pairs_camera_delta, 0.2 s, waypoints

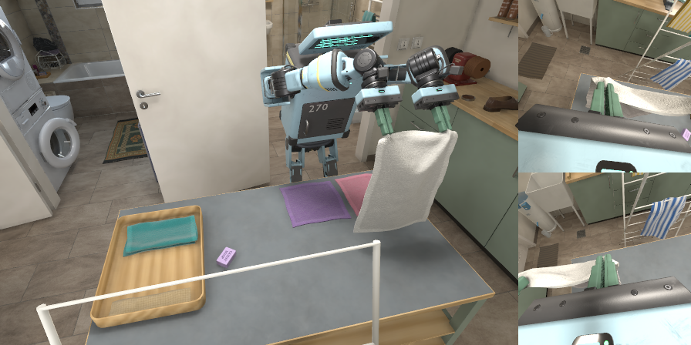R 353 -116 827, 16 96 -22, -98 14 -14, 3. L 536 -130 863, 18 96 -21, -98 15 -12, 5. Base. Camera 910, -4 -80 -60

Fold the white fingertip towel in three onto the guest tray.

R: position x=+0 y=+0 z=+0 grip=-3 | L: position x=+0 y=+0 z=+1 rotation rx=+0.2 ry=-0.1 rz=+0.0 grip=+2 | base forward=+0 left=-49 turn_left=-0.1
